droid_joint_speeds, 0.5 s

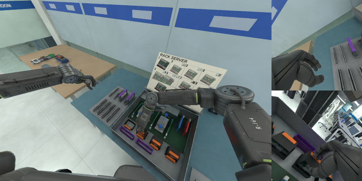R joints 82 25 -110 99 119 -62 -90, 356 -23 85, 0 0 -100, -86 50 0, 27, tips 13 19 104, 20 59 105, 6 59 105, -8 34 55, -18 33 50. L joints 113 69 -123 108 66 -49 50, 545 331 216, 0 0 -100, -100 0 0, 18, tips 13 -24 104, 20 -54 105, 6 -55 105, -8 -34 56, -18 -33 50. Torso joints 769. Base. Camera 134 8 634, 69 6 -72, 8 -100 0

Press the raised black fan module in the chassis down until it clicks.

[0.01, -0.01, -0.03, -0.03, 0.02, 0.02, -0.03, 1.00, 0.003, 0.027, -0.009, -0.002, -0.019, -0.004, -0.001, -0.022, -0.006, 0.001, 0.002, -0.004, 0.000, 0.000, -0.002, -0.01, 0.00, 0.00, 0.00, -0.01, 0.01, 0.01, 0.78, 0.000, 0.000, 0.000, 0.000, 0.000, 0.000, 0.000, 0.000, 0.000, 0.000, 0.000, 0.000, 0.000, 0.000, 0.000, 0.003, 0.000, 0.000, 0.000]
